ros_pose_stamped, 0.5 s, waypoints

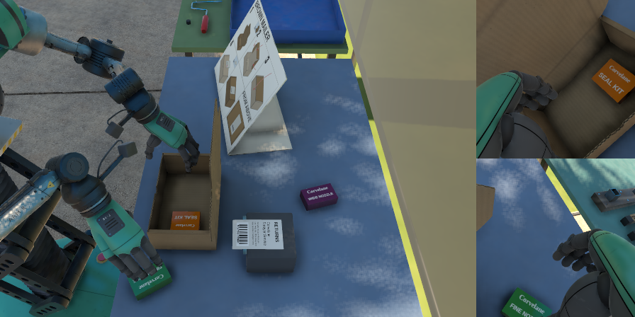R 487 -131 166, 10 16 -98, 77 -64 -3, 75, tips 15 2 125, 21 92 125, 4 92 125, -12 93 122, -27 94 108. L 457 117 140, -15 2 -99, -99 3 15, 86, tips 15 4 124, 21 -97 125, 4 -97 125, -13 -98 122, -28 -97 106. Base. Camera 746 -468 876, -13 64 -76, 98 20 0
right_pose: {position: {x: 0.4867, y: -0.1313, z: 0.1664}, orientation: {x: -0.902, y: -0.421, z: -0.079, w: 0.054}}
right_gripper: {position: 0.0750}
right_thumb: {thumb_x: 0.0151, thumb_y: 0.0019, thumb_z: 0.1247}
right_index: {index_x: 0.0210, index_y: 0.0919, index_z: 0.1253}
right_middle: {middle_x: 0.0041, middle_y: 0.0918, middle_z: 0.1253}
right_ring: {ring_x: -0.0124, ring_y: 0.0930, ring_z: 0.1216}
right_little: {little_x: -0.0273, little_y: 0.0936, little_z: 0.1076}
left_pose: {position: {x: 0.4571, y: 0.1165, z: 0.1399}, orientation: {x: 0.695, y: -0.714, z: -0.061, w: 0.046}}
left_gripper: {position: 0.0861}
left_thumb: {thumb_x: 0.0151, thumb_y: 0.0037, thumb_z: 0.1245}
left_index: {index_x: 0.0208, index_y: -0.0975, index_z: 0.1255}
left_middle: {middle_x: 0.0042, middle_y: -0.0974, middle_z: 0.1252}
left_ring: {ring_x: -0.0125, ring_y: -0.0977, ring_z: 0.1217}
left_little: {little_x: -0.0280, little_y: -0.0973, little_z: 0.1060}
base: {forward: 0.0000, left: 0.0000, turn_left: 0.000}

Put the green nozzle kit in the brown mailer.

right_pose: {position: {x: 0.4754, y: -0.1313, z: 0.0378}, orientation: {x: -0.927, y: -0.368, z: -0.062, w: 0.033}}
right_gripper: {position: 0.0751}
right_thumb: {thumb_x: 0.0153, thumb_y: 0.0016, thumb_z: 0.1246}
right_index: {index_x: 0.0210, index_y: 0.0923, index_z: 0.1257}
right_middle: {middle_x: 0.0040, middle_y: 0.0917, middle_z: 0.1253}
right_ring: {ring_x: -0.0125, ring_y: 0.0929, ring_z: 0.1217}
right_little: {little_x: -0.0272, little_y: 0.0936, little_z: 0.1077}
left_pose: {position: {x: 0.4569, y: 0.1164, z: 0.1396}, orientation: {x: 0.695, y: -0.715, z: -0.061, w: 0.046}}
left_gripper: {position: 0.0858}
left_thumb: {thumb_x: 0.0152, thumb_y: 0.0034, thumb_z: 0.1245}
left_index: {index_x: 0.0207, index_y: -0.0978, index_z: 0.1254}
left_middle: {middle_x: 0.0043, middle_y: -0.0971, middle_z: 0.1252}
left_ring: {ring_x: -0.0125, ring_y: -0.0981, ring_z: 0.1217}
left_little: {little_x: -0.0280, little_y: -0.0982, little_z: 0.1059}
base: {forward: -0.0001, left: 0.0001, turn_left: 0.000}
